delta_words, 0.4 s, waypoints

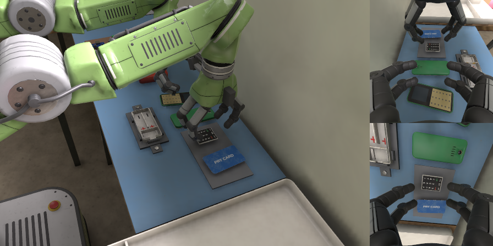R 78 463 455, 1 100 -1, 84 0 54, 59, tips 19 -38 138, 18 37 138, -18 38 138, -18 -37 138. L 34 449 569, 31 60 -73, -92 0 -40, 53, tips 18 35 134, 18 -34 134, -18 -34 134, -18 34 134. Base. Camera 513, 4 71 71, 100 -5 0

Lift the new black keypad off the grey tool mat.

R left 3 up 1 away 8 cw 9 open 1t500500500i500500500m500500500r500500500 L right 0 open 1t500500500i500500500m500500500r500500500 B500500500
